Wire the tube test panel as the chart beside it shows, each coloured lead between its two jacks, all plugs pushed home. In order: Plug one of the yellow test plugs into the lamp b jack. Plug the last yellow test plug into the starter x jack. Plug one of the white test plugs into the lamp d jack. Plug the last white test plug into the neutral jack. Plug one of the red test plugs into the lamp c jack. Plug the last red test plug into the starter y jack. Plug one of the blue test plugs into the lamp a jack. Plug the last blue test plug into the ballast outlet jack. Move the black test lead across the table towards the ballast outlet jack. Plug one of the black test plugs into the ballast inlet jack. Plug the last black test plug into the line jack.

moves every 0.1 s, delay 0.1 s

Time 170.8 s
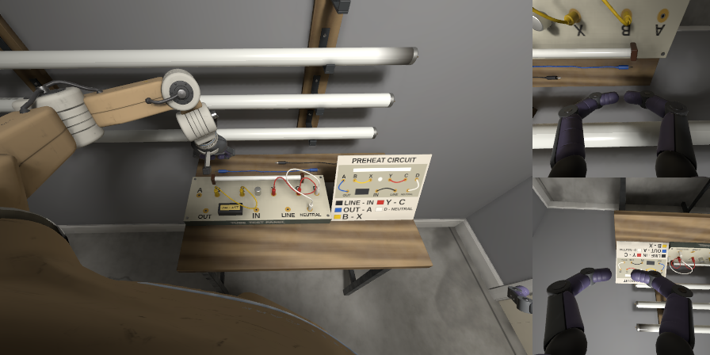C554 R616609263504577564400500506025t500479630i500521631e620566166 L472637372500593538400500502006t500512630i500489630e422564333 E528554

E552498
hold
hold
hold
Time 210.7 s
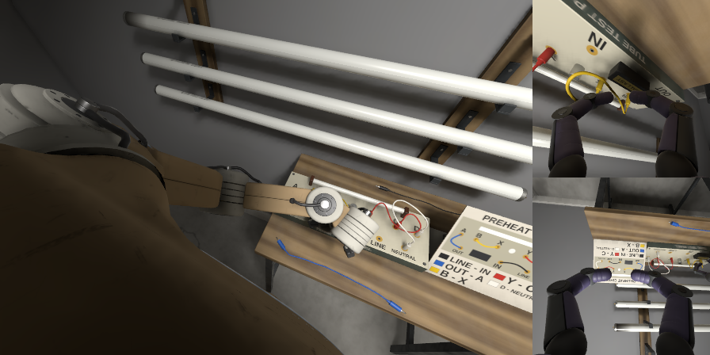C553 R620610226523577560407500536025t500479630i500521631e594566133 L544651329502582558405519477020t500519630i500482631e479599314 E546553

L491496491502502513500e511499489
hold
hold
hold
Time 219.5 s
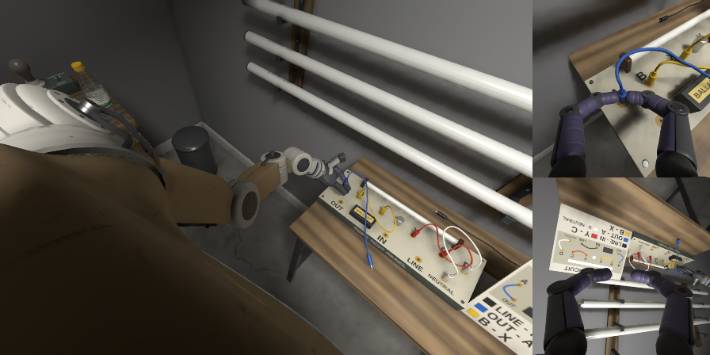C553 R620610226523577560407500536025t500479630i500521631e594567133 L567658365579560513517500401006t500513630i500490630e482599310 E546553

L498508499
L498508499499500501500
L498507499
L497507499
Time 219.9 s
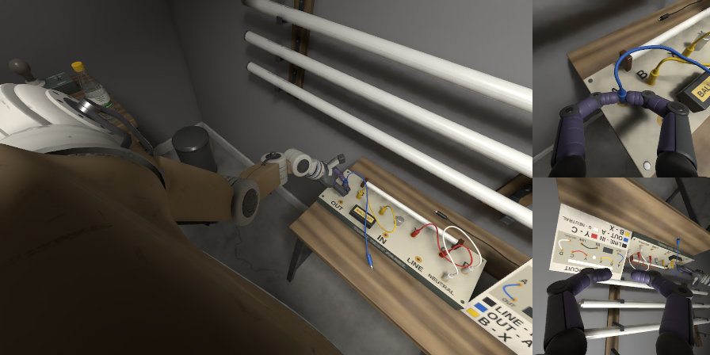C553 R620610226523576560407500536025t500479630i500521631e595567133 L567659365579561513517500401006t500513629i500490630e483598311 E546553

L497508499
hold
hold
L499501499t500487492i500521485
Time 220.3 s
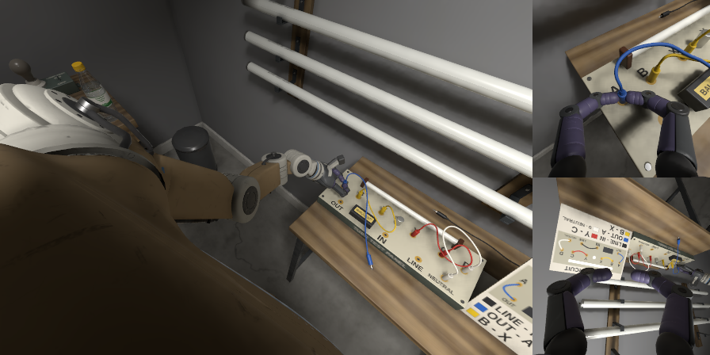C553 R620610226523577560407500536025t500479630i500521631e595567134 L567661365578561513517499401006t500513629i500490630e483598313 E546553

L500499499500500500500t500494497i500511494
L500498499t500501500i500500501
Lt500503500i500498500
Lt500505500i500495500
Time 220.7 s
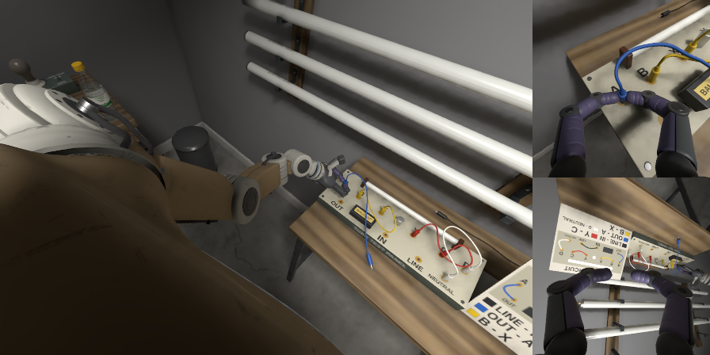C553 R620610226523577560407500536025t500479630i500521631e595566133 L567660365578561513517499401007t500513629i500490630e483598312 E546553

Lt500507501i500491500
Lt500505500i500491500
Lt500502500i500495500
Lt500499500
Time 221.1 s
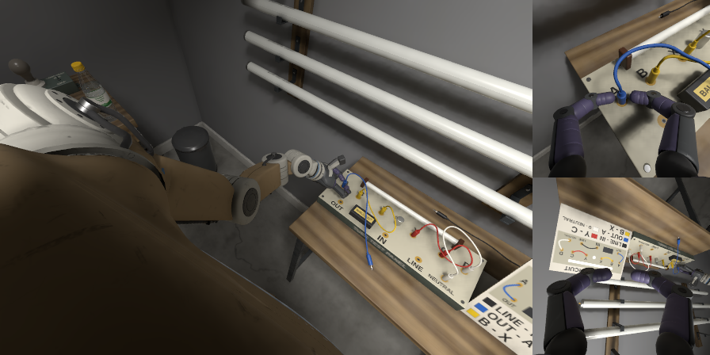C553 R620610226523577560407500536025t500479630i500521631e594567133 L568660365578561513517499401021t500520630i500482630e482598311 E546553

hold
hold
L498498500
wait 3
L498498499t500499500i500502500
L497496497t500496499i500505498
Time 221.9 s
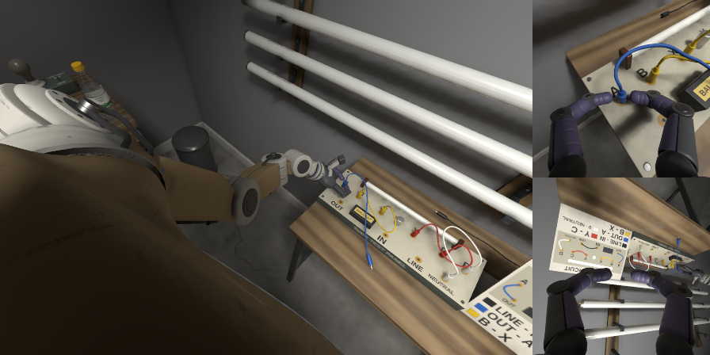C553 R620610226523577560407500536025t500479630i500521631e594567133 L567660365578561513517499401022t500519630i500480630e482598311 E546553

L493493497t500498499i500502499
L489490497t500501500i500500501
L484487498t500502501
L483485497
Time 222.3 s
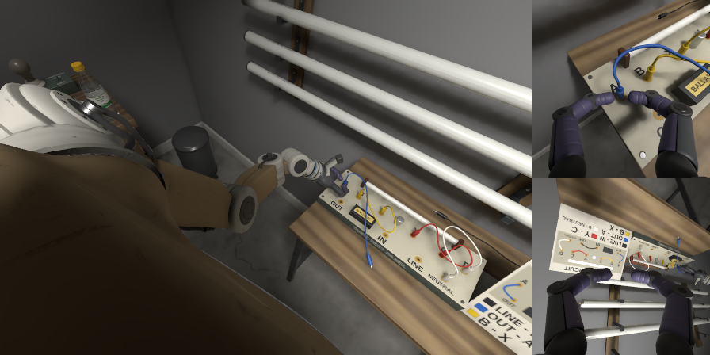C553 R620610226523577560407500536025t500479630i500521631e594567133 L564658364578561513517499401018t500518629i500483630e481600308 E546553

L482485496501502500500
L483485494503504501500t500494500i500505500
L488485491510511504500
L495485486517519507500i500505500
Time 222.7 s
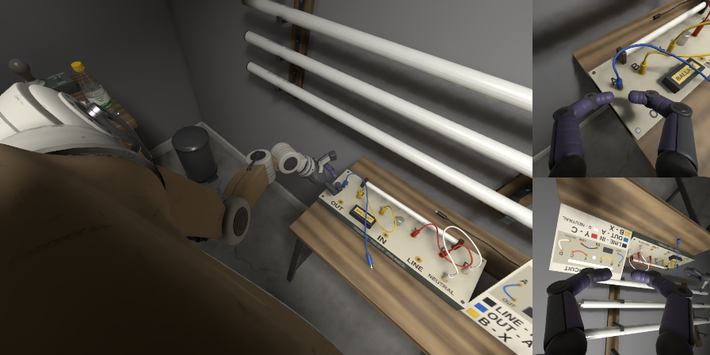C553 R620610226523577560407500536025t500479630i500521631e594567133 L558652362578562512513503401015t500516630i500484631e478603303 E546553

L499486482522526510500t500501499i500501499
L499486479526530512500t500497498i500507496
L499487477527531512500t500498500i500502500
L499489474527532512500t500496498i500508496
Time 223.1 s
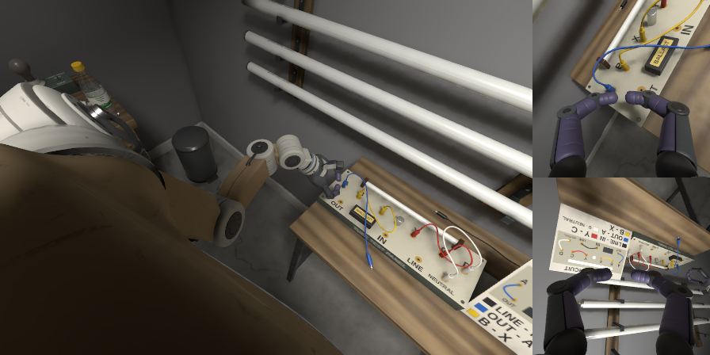C553 R620610226523577560407500536025t500479630i500521631e594567133 L557647354571570507475534409006t500512629i500490629e474604304 E546553

L499492473527532512500t500501501i500499502
L498495473526532512500t500501501
L498497472526532512500
L497500472526532512500t500500501
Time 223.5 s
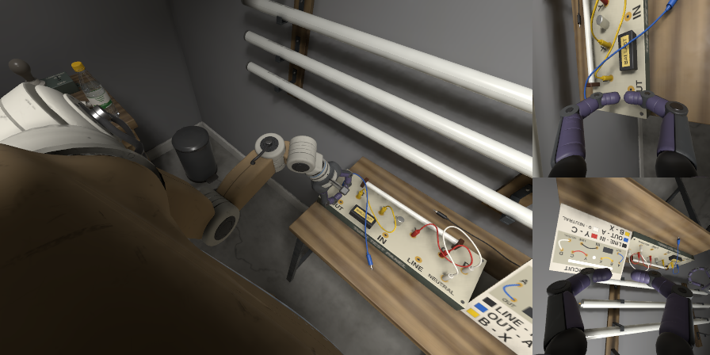C553 R620610226523577560407500536025t500479630i500521631e594567133 L557644343561579506434554447005t500512630i500490630e471605305 E546553

L497503470526533512500
L495505470525532512500
L494507469525532513500
L493510469524533513500
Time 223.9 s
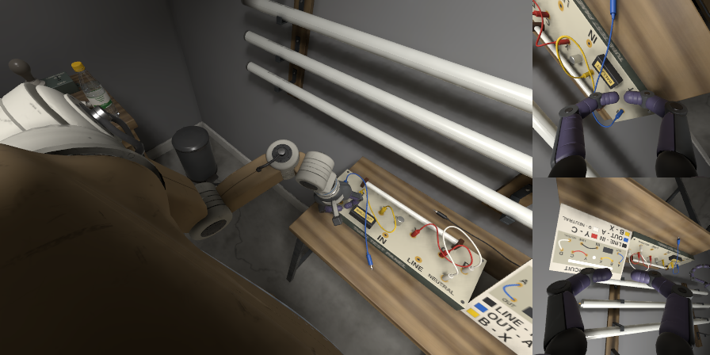C553 R620610226523577560407500536025t500479630i500521631e594567133 L555646331550586512413550504005t500512630i500490631e468605308 E546553

L492512470524533513500
L491513470523532512500
L490515471522531512500
L490515473520529512500
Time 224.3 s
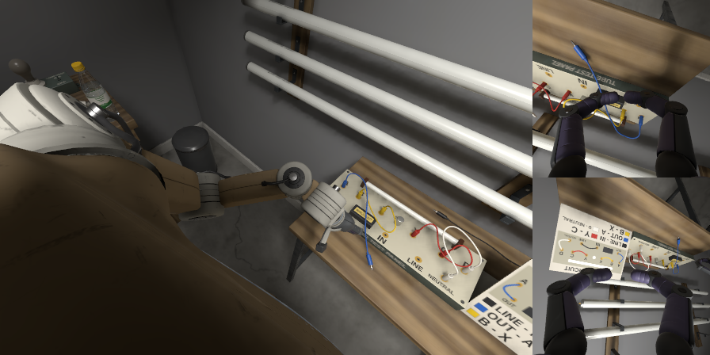C553 R620610226523577560407500536025t500479630i500521631e594567133 L552651319541589521421524556005t500512630i500490631e465602315 E546553

L491512480516523510500
L494508486511516507500
L496504493505508503500
hold
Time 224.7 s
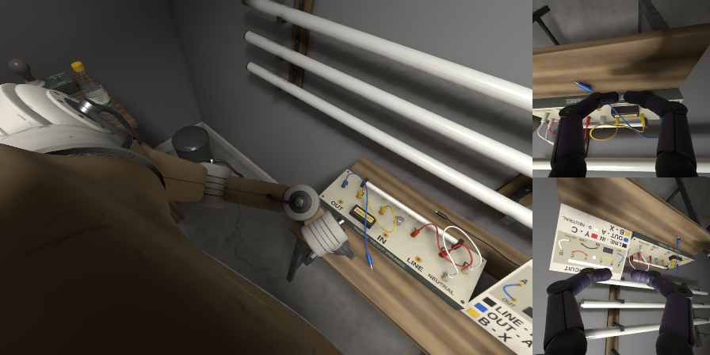C553 R620610226523577560407500536025t500479630i500521631e594567133 L550656312538588528439500580005t500512630i500490631e468599320 E546553

hold
hold
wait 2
L500499499
hold
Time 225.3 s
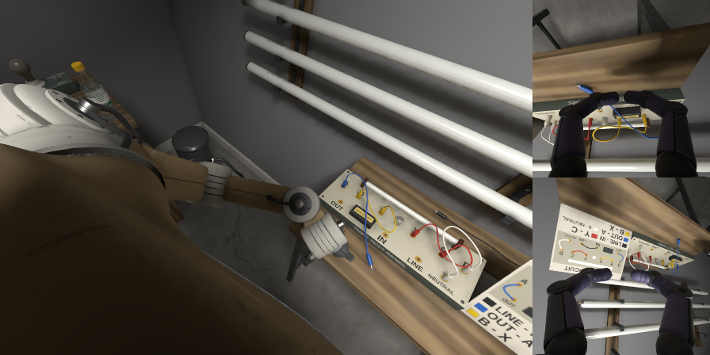C553 R620610226523577560407500536025t500479630i500521631e594566133 L549656311538588528440500580005t500512630i500490631e469598321 E546553

hold
L499499500500501500500
hold
L499499500500500500500
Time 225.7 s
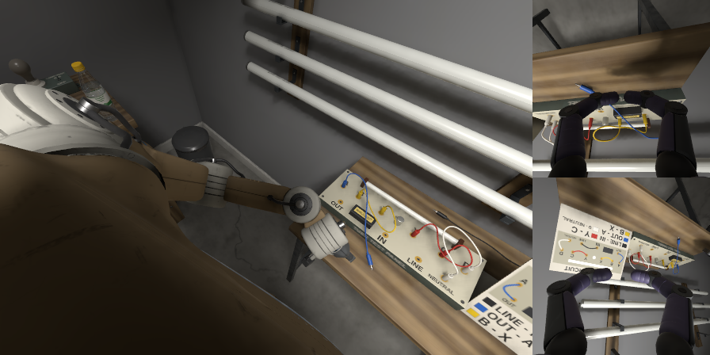C553 R620610226523577560407500536025t500479630i500521631e594567133 L550656311538588528440500580005t500512630i500490631e469598321 E546553

B505500490
B512501473
B520501455
B526501443
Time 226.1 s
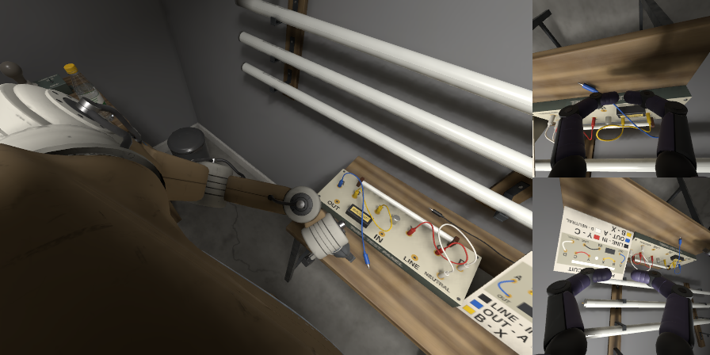C553 R620610226523576560407500536025t500479630i500521631e595567134 L550656312538588528440500580005t500512630i500490631e470598321 E546553

B529501436
B528501439
B523501450
B515501467
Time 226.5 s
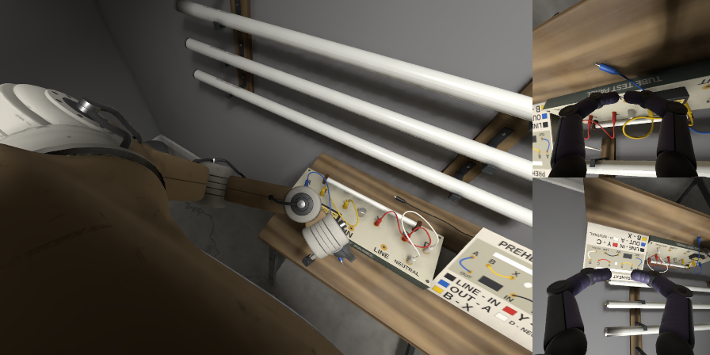C553 R620610226523577560407500536025t500479630i500521631e594567133 L550657311538588528440500580005t500512630i500490631e469598320 E546553

B507501485
hold
hold
hold
